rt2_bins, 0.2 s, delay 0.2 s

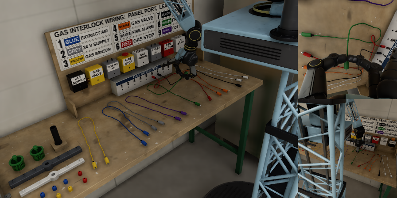R 545 -119 120, 28 -1 -96, 96 5 28, 0, tips 0 -12 158, 30 126 155, 0 8 160, -30 126 155. Base. Camera -261 834 757, 65 -55 -53, -69 -72 -9

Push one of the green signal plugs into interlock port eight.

0 150 112 122 122 125 185 255 128 128 128 128 128 128 128 128 128 128 128 128 128 128 128
